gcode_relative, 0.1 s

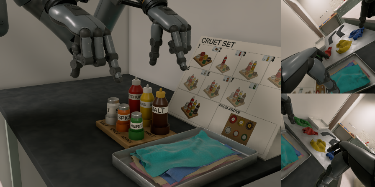R 483 -78 252, 8 -4 -100, 91 -41 9, 69, tips 16 -13 122, 29 101 125, 6 44 75, -13 40 67. L 584 120 247, 9 -4 -100, -85 52 -9, 69, tips 17 13 122, 29 -101 125, 6 -44 75, -13 -40 66. Base. Camera 753 -621 390, -30 91 -28, 95 31 1

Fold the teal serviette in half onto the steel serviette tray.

M2
